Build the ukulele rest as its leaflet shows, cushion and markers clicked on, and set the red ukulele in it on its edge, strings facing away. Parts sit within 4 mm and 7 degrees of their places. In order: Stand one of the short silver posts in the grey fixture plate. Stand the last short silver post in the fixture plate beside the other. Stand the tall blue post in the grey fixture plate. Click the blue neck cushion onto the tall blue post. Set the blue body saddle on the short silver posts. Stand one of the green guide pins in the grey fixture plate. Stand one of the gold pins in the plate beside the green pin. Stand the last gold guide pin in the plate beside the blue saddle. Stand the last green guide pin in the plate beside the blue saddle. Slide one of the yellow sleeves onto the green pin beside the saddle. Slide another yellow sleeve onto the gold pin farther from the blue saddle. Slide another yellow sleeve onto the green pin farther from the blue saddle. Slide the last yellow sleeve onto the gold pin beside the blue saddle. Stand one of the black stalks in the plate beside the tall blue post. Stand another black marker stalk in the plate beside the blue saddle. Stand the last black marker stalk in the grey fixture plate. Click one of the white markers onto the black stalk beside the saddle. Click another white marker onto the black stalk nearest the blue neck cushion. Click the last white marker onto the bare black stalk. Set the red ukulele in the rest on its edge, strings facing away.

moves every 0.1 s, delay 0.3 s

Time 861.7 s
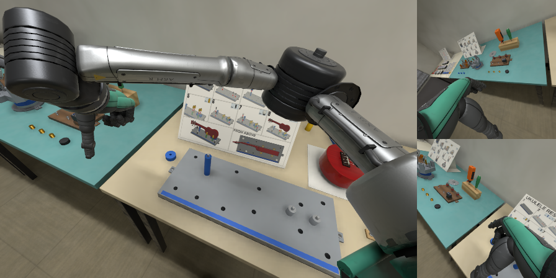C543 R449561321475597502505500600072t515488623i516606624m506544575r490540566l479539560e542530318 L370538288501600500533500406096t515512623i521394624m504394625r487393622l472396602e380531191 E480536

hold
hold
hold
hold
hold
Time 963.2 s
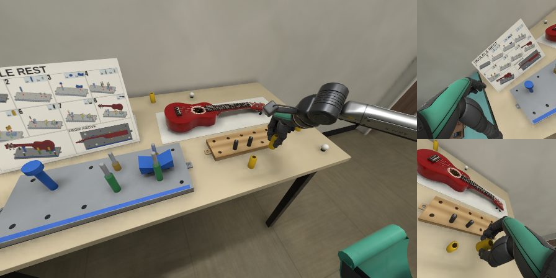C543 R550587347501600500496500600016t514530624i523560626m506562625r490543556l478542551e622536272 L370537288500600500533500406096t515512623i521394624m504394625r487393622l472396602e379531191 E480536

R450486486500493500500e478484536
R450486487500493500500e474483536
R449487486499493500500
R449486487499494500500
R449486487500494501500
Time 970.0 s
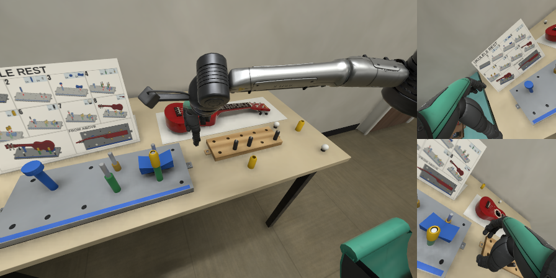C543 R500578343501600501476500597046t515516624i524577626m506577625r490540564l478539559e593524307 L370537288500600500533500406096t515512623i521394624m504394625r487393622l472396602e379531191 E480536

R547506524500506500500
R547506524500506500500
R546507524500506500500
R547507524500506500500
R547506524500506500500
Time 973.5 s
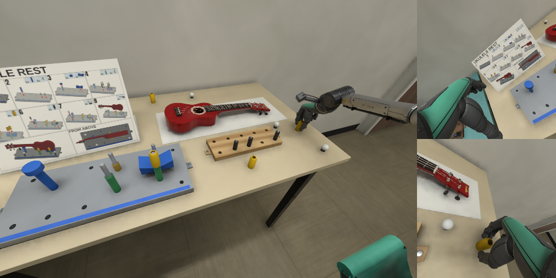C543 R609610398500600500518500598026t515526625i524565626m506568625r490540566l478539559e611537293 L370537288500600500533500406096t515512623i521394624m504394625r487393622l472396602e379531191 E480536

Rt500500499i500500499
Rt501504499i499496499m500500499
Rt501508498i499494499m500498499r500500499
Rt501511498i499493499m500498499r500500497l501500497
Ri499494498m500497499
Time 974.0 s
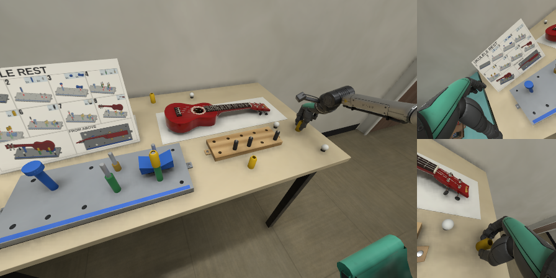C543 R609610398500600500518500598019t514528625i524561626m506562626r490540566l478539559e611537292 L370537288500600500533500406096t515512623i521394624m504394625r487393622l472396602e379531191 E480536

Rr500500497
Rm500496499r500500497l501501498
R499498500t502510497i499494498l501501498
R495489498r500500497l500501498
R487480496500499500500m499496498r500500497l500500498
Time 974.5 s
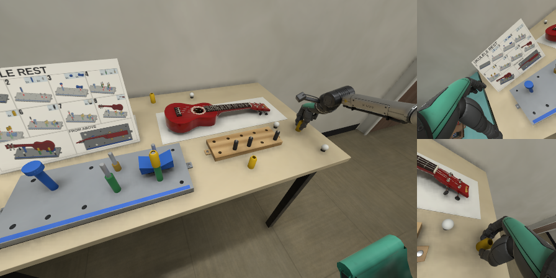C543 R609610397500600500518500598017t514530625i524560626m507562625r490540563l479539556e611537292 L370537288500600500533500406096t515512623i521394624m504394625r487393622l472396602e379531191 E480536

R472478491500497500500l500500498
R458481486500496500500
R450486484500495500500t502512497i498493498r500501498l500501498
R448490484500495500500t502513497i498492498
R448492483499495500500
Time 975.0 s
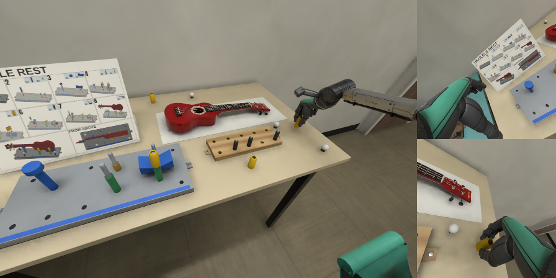C543 R600602395500600500515500599016t514530624i525560626m506562625r490540559l479540553e614535289 L370537288500600500533500406096t515512623i521394624m504394625r487393622l472396602e379531191 E480536

R448492483499494501500m500496498r499501499l500501499e497495505
R447493483499494501500m500495498e495494507
R447492483500494500500e493495509
R447493483499493500500r500502499
R448492483499493501500
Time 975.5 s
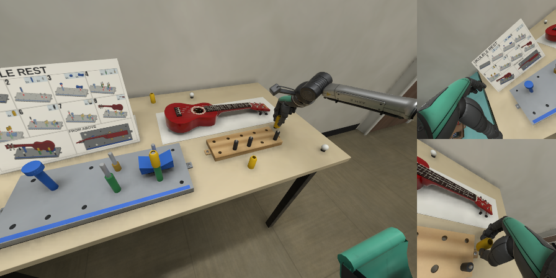C543 R572597386500600500506500600016t514530624i524561626m506562625r490541557l478541551e613533289 L370537288500600500533500406096t515512623i521394624m504394625r487393622l472396602e379531191 E480536

R448493483499493500500
R448492483500493500500
R448492483500493501500
R448492483500493501500e480492518
R447492483500493500500e476491520
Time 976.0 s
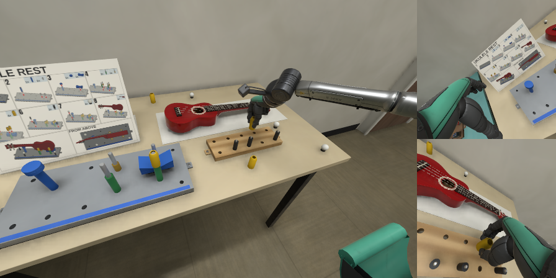C543 R543593377500600500493500600016t514530625i524560626m506562625r490543556l478542551e607531297 L370537288500600500533500406096t515512623i521394624m504394625r487393622l472396602e379531191 E480536

R448492483500493500500e473491520
R448492484499493500500
R448491484500493500500
R448493483500493501500
R448493483500493501500
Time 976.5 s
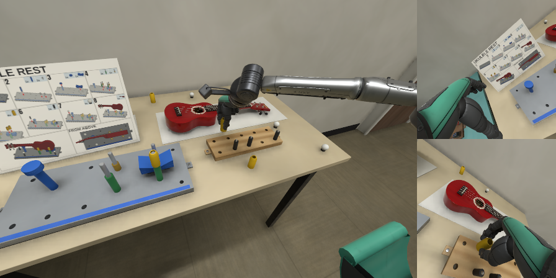C543 R514589368500600500480500598016t514530625i524560626m506562625r490543556l478542551e594527307 L370537288500600500533500406096t515512623i521394624m504394625r487393622l472396602e379531191 E480536

R448492483500493500500
R448492483500494500500e461492512
R448492482500494501500e458493510
R449492480500494501500e459493507
R450492478500494500500e459497505
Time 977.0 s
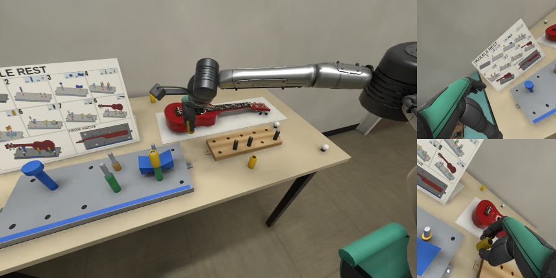C543 R482584358500600500467500594016t514530625i524560626m506562625r490543556l478542551e574524316 L370537288500600500533500406096t515512623i521394624m504394625r487393622l472396602e379531191 E480536

R451491477501494500500e460496502
R452492475500495501500
R453493473500495501500
R454497472500495500500
R458500473500496500500
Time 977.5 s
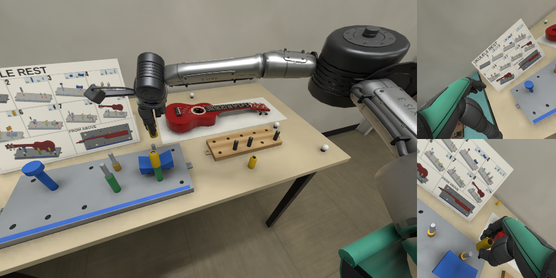C543 R457581348500600500457500590016t514530625i524560626m506562625r490543556l478542551e551522318 L370538288500600500533500406096t515512623i521394624m504394625r487393622l472396602e379531191 E480536

R470507480500497501500
R483512489
R493510495i498491497m500496499
hold
hold
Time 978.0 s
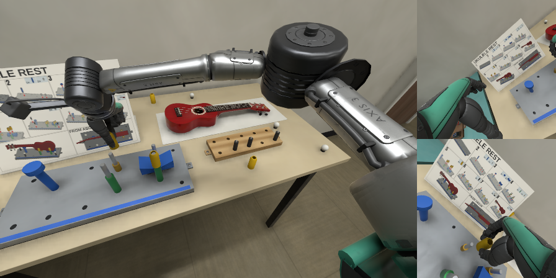C543 R436582335500600499451501587016t514530625i524560626m506562625r490543556l478542551e534523316 L370538288500600500533500406096t515512623i521394624m504394625r487393622l472396602e379531191 E480536

hold
hold
R500500501500500501500
R499501501500500502500
R499501500500500503500
R499501500
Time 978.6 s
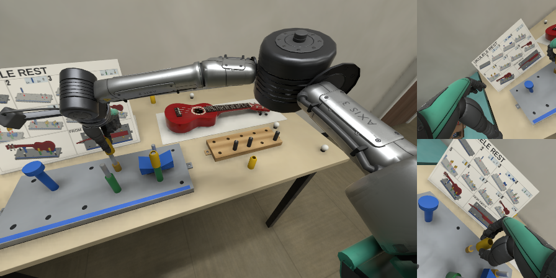C543 R435584334499600499451500587016t514530625i524560626m506562625r490543556l478542551e533524315 L370538288500600500533500406096t515512623i521394624m504394625r487393622l472396602e379531191 E480536

R499502500500500501500
R500504500
R500505500
R500505500
R500505499
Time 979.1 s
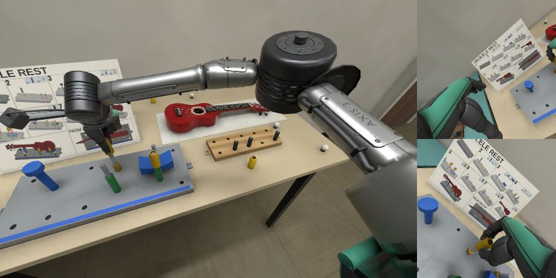C543 R434585335496600499451499587016t514530625i524560626m506562625r490543556l478542551e534525316 L370538288500600500533500406096t515512623i521394624m504394625r487393622l472396602e379531191 E480536

R500505499
R500505500
R501505500
R501505500
R500505500
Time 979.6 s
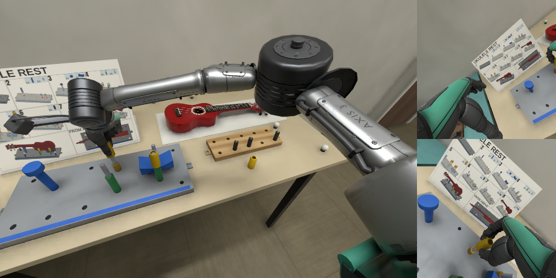C543 R434588335496600499451499587016t514530625i524560626m506562625r490543556l478542551e534526316 L370538288500600500533500406096t515512623i521394624m504394625r487393622l472396602e379531191 E480536

R500504500
R500505500
R500505500
R500505500
R501505500
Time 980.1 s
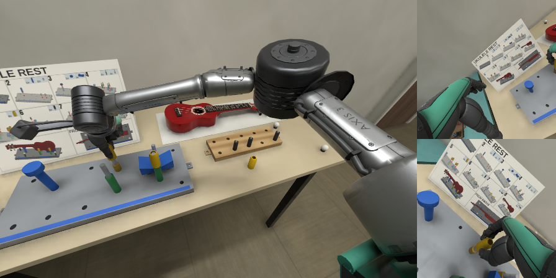C543 R434591335496600499451499587016t514530625i524560626m506562625r490543556l478542551e533528316 L370538288500600500533500406096t515512623i521394624m504394625r487393622l472396602e379531191 E480536

R501505500
R500504500
R500504500
R500505499
R500505500
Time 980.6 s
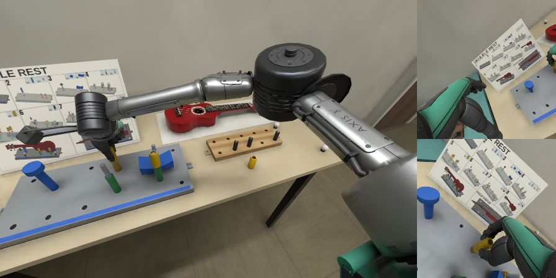C543 R435594335496600499451499587016t514530625i524560626m506562625r490543556l478542551e533529316 L370538288500600500533500406096t515512623i521394624m504394625r487393622l472396602e379531191 E480536

R500505500
R501505500
R501505500
R500504500
R500503499
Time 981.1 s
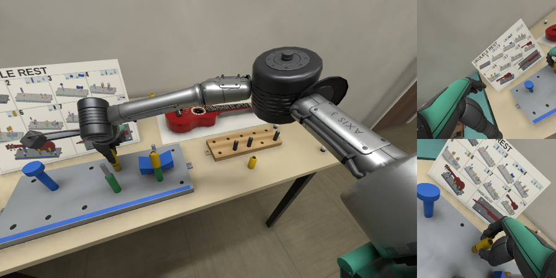C543 R434596335496600499451499587016t514530625i524560626m506562625r490543556l478542551e533530316 L370538288500600500533500406096t515512623i521394624m504394625r487393622l472396602e379531191 E480536

hold
R500501500
hold
Rt501509498i499493498m500497499
Rt500503499i500498499m500499499
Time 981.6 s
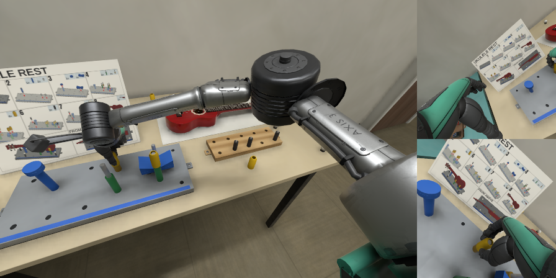C543 R434597335496600500451498587016t514530625i524560626m506562625r490543556l478542551e533531316 L370538288500600500533500406096t515512623i521394624m504394625r487393622l472396602e379531191 E480536

Rt500499500i500501500m500501500
R500500500t500499500i500502500m500502500
R500497500t500499500i499502500m500502500
R500489500t500498500i500503500m500503500
R502479501t501495500i500507500m500505500r500499501l500499501
R507470505500501500500t501490500i500512500m500511501r500499502
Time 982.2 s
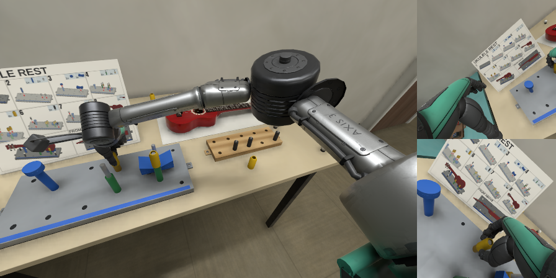C543 R434597335496600499451499587020t514528625i524563626m506564625r490543556l478542551e533531316 L370538288500600500533500406096t515512623i521394624m504394625r487393622l472396602e379531191 E480536

R514465510500503500500t501489499i500513499m500512500r500498506l501498505
R525467517500504500500r500499504l500499504
R534471524500505499500t500497500r500499503l501499506
R539474527499507499500r500498503
R541477528499507499500r500498503l501499504
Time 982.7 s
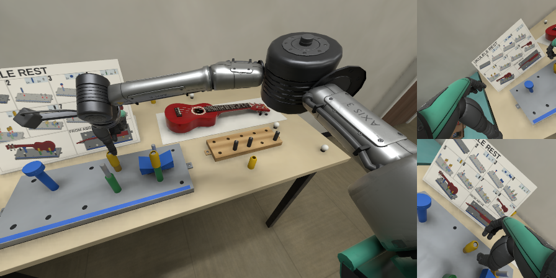C543 R441582339496600500454498589044t515517624i524576625m506576625r490541560l478540555e540523317 L370538288500600500533500406096t515512623i521394624m504394625r487393622l472396602e379531191 E480536

R541478528500507500500r500499503l500500502
R540479528500508499500l500500501
R540479529500509499500r500501501
R540479529500509499500r500501501
R541478528500508499500r500501501
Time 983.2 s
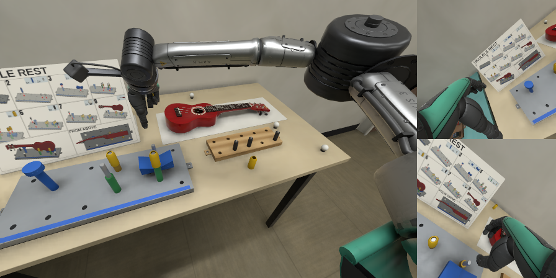C543 R463569354496600500467499594046t515516625i524578625m506578625r490539564l479539559e558519317 L370538288500600500533500406096t515512623i521394624m504394625r487393622l472396602e379531191 E480536

R541478528500508499500r500500501
R540478528500509499500r500500501
R540479529500509499500
R540479529500508499500e516492493
R541479528500508499500e514494494
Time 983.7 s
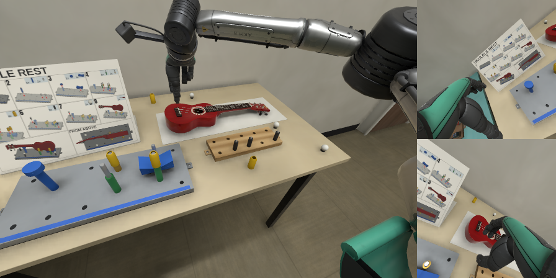C543 R487557371497600500484499599046t515517625i524578625m506578625r490540566l479539559e571516315 L370538288500600500533500406096t515512623i521394624m504394625r487393622l472396602e379531191 E480536

R541478528500508499500e512497495
R540478528500507499500e509497496
R539479528500506500500e507495496
R537481526500505500500
R529485520500504499500
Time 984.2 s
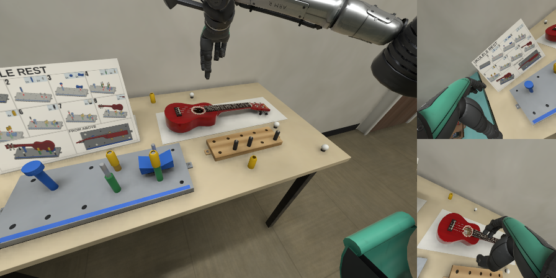C543 R510545386498600500498500600046t515517625i524578625m506578625r490540566l479539559e578514312 L370537288500600500533500406096t515512623i521394624m504394625r487393622l472396602e379531191 E480536

R520488514501503499500
R510494507
hold
R500500500500500500500
hold
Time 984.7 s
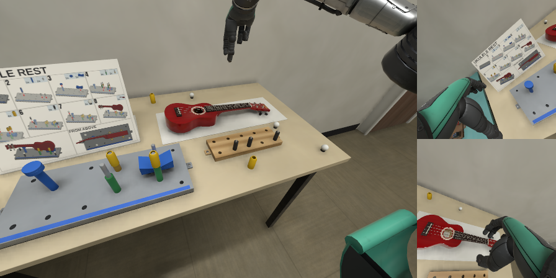C543 R521539394499600500503500600046t515517625i524578625m506578625r490540566l479539559e580512311 L370538288500600500533500406096t515512623i521394624m504394625r487393622l472396602e379531191 E480536

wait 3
B502501502
B506503508
B513505517
B519508525
B525512533
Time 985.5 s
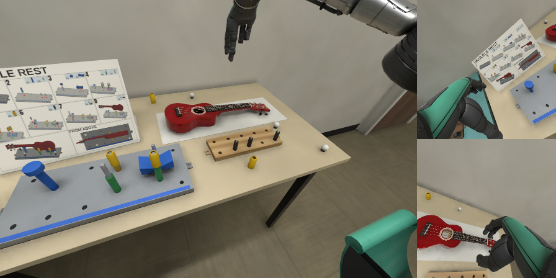C543 R521539394498600500503500600046t515517625i524578625m506578625r490540566l479539559e578512312 L369537288500600500533500406096t515512623i521394624m504394625r487393622l472396602e378531191 E480536

B530514539
B534515544
B535517547
B536518549
B536517549
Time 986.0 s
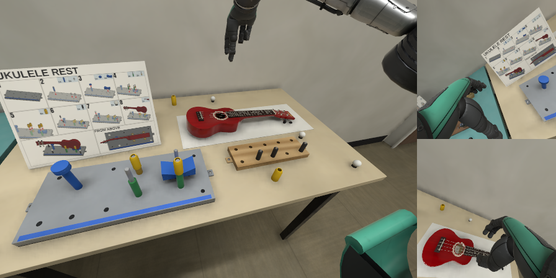C543 R521539394499600500503500600046t515517625i524578625m506578625r490540566l479539559e580512311 L370538288500600500533500406096t515512623i521394624m504394625r487393622l472396602e379531191 E480536

B535516547
B532515542
B528513537
B523510530
B517507522
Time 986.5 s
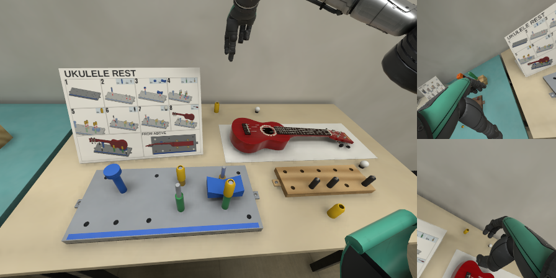C543 R521539394499600500503500600046t515517625i524578625m506578625r490540566l479539559e577512313 L370538288500600500533500406096t515512623i521394624m504394625r487393622l472396602e378531190 E480536

B510505513
hold
hold
hold
hold
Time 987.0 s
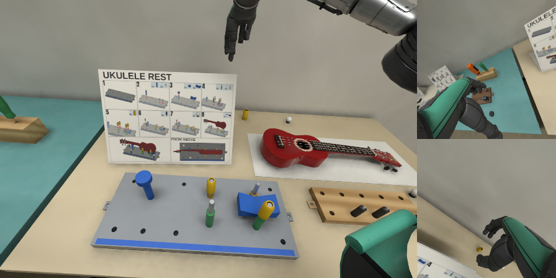C543 R521539394499600500504500600046t515517625i524578625m506578625r490540566l479539559e580512310 L370538288500600500533500406096t515512623i521394624m504394625r487393622l472396602e379531190 E480536

hold
hold
hold
hold
R506507503
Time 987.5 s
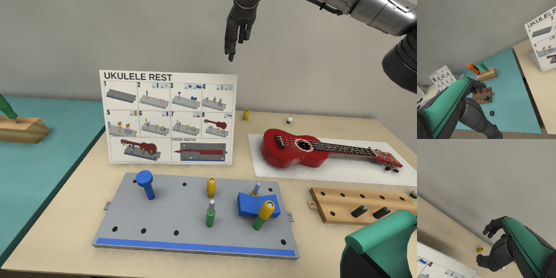C543 R521539394499600500504500600046t515517625i524578625m506578625r490540566l479539559e580512310 L370538288500600500533500406096t515512623i521394624m504394625r487393622l472396602e379531191 E480536

R513516508500501500500
R520526513500503500500
R524531517500504500500
R527535518500504500500
R528536518500504500500
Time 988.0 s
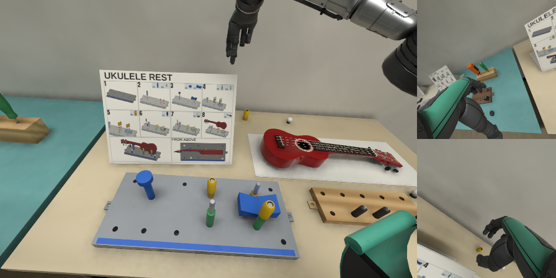C543 R525544397499600500505500600046t515517625i524578625m506578625r490540566l479539559e582515311 L370538288500600500533500406096t515512623i521394624m504394625r487393622l472396602e379531191 E480536

R528536518500505500500
R527536518501505499500
R525538517501505499500
R523540515500505500500
R519543512500504500500
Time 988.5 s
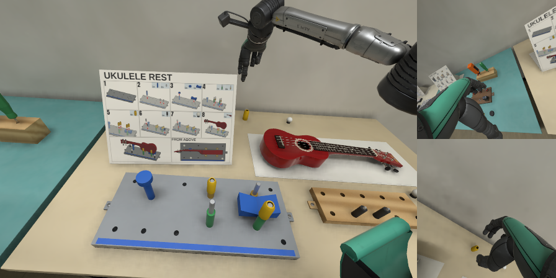C543 R540563406499600500513501599046t515517625i524578625m506578625r490540566l479539559e585523311 L370537288500600500533500406096t515512623i521394624m504394625r487393622l472396602e379531191 E480536

R515545510501504500500
R510544506501503500500
R506541503
R503533501
R501523500
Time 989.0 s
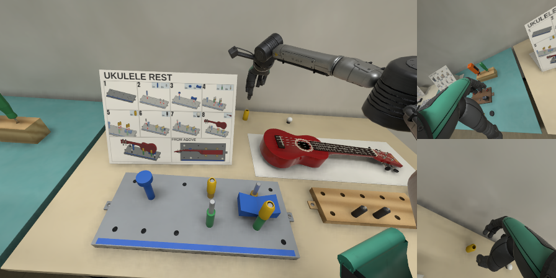C543 R550586414499600500521500598046t515517625i524578625m506578625r490540566l479539559e583532313 L370537288500600500533500406096t515512623i521394624m504394625r487393622l472396602e379531191 E480536

R500511500500501500500
R500503500
hold
hold
R501510502t500505499i500496500m500496500
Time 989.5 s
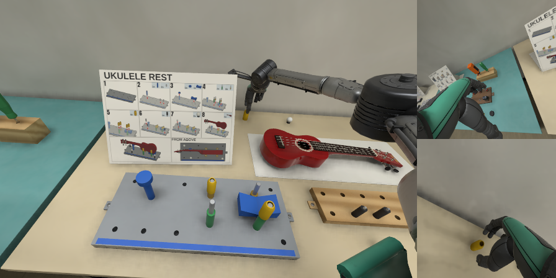C543 R551599414500600500522500598046t515517625i524578625m506578625r490540566l479539559e582536314 L370537288500600500533500406096t515512623i521394624m504394625r487393622l472396602e379531191 E480536

R501521504501500499500t500505499
R500524503t500505500i500495500m500496500
R500520502t500503500i500496500m500496500
R501512500t500503500i500496500m500496500
Rt500503500i500496500m500496500
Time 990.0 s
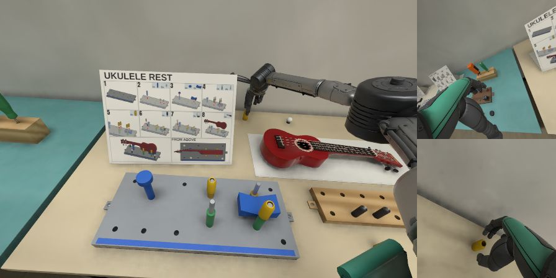C543 R551605415500600500522500598039t515520624i524574625m506574625r490540566l479539559e579540315 L370538288500600500533500406096t515512623i521394624m504394625r487393622l472396602e379531191 E480536

Rt500503500i500496500m500496500
Rt500503500i500496500m500496500
Rt500503500i500496500m500496500
Rt500503500i500496500m501496500
R500500500t500503500i500496500m501496500
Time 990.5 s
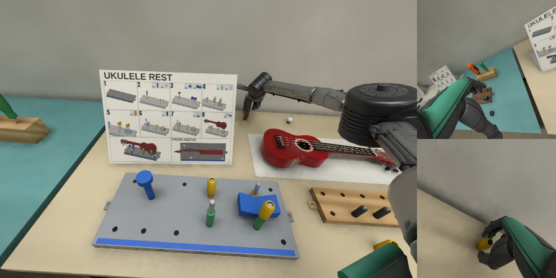C543 R552610415500600501522499598029t515525624i524568625m506569625r490540566l479539559e579541315 L370537288500600500533500406096t515512623i521394624m504394625r487393622l472396602e379531191 E480536

Rt500504500i500496500m500496500
Rt500504500i500496500m500496500
Rt500501500i500495500m500495500
Rt500502500i499499500m500499500
Rt501507498i499498499m500498499r500500499l500500499
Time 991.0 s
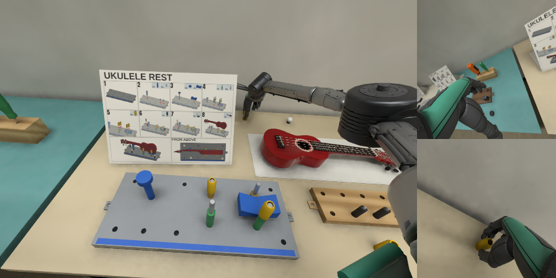C543 R552610416500600501522499598019t515529624i524563625m506563625r490540566l479539559e579541315 L370538288500600500533500406096t515512623i521394624m504394625r487393622l472396602e379531191 E480536

Rt501512497i499497498m499497498r500500497l501500497
Rt501512497
Rt501512497i499494498m500494498r500500497
Rt501511497r500500497l500500498
Rl500500498
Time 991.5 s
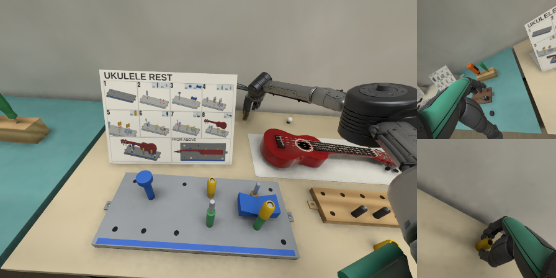C543 R552610415501600501522499598017t515530624i524562625m506562625r490540564l479539558e579541315 L370538288500600500533500406096t515512623i521394624m504394625r487393622l472396602e379531191 E480536

Rr500500497l500500498
Rr500500497l501501498
hold
Rr500501498l500501498
R500498500
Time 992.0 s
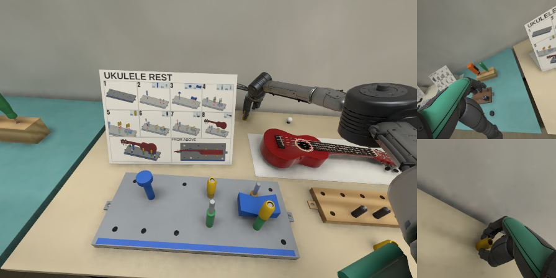C543 R552610415501600501522499598016t515530624i524562625m507562625r491540560l479540554e579541315 L370538288500600500533500406096t515512623i521394624m504394625r487393622l472396602e379531191 E480536

R500489500
R500479500r499501499l500501499e503488500
R500467500
R500458500
R500453500r500501499l500501499
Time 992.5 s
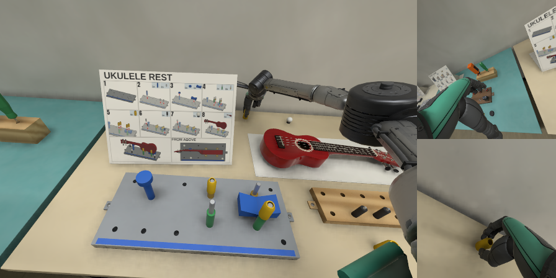C543 R552605416501600501522499598016t515530624i524562625m507562625r490541558l479541552e580539314 L370538288500600500533500406096t515512623i521394624m504394625r487393622l472396602e379531191 E480536

R499452500
R500454500
R500458500t500510497i499494499r500502499
R500467500
R500477500
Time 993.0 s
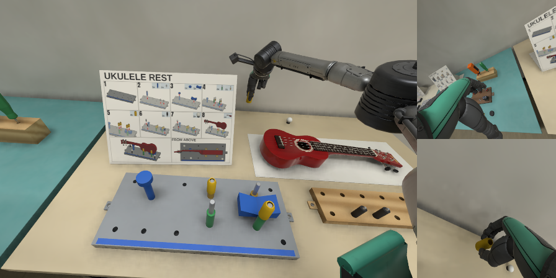C543 R551581416500600501522499598016t515530624i524562625m507562625r490542556l478542551e582529313 L370538288500600500533500406096t515512623i521394624m504394625r487393622l472396602e379531191 E480536

R500488500
R500496500
hold
hold
B498502496
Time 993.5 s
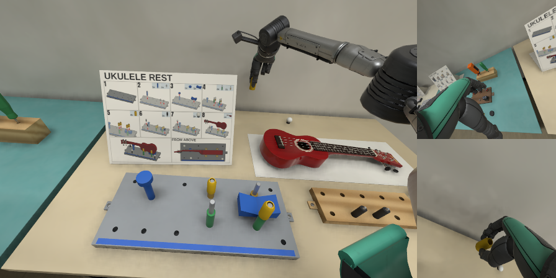C543 R552571416500600501522499598016t515530624i524561626m507562625r490543556l478542551e582526313 L370538288500600500533500406096t515512623i521394624m504394625r487393622l472396602e379531191 E480536

B490506484
B480512468
B471519454
B464524443
B460527435
B459528432
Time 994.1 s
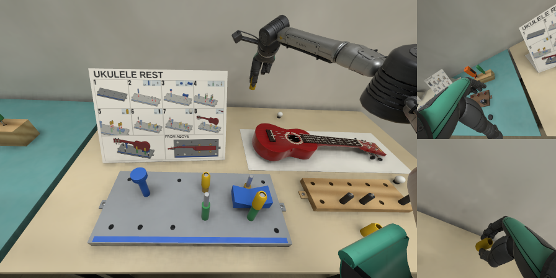C543 R552571415500600500522500598016t515530624i524561626m507562625r490543556l478542551e581526312 L370538288500600499533499406096t515512623i521394624m504394625r487393622l472396602e378531190 E480536

B460527434
B464524441
B471519453
B480512467
B490506484
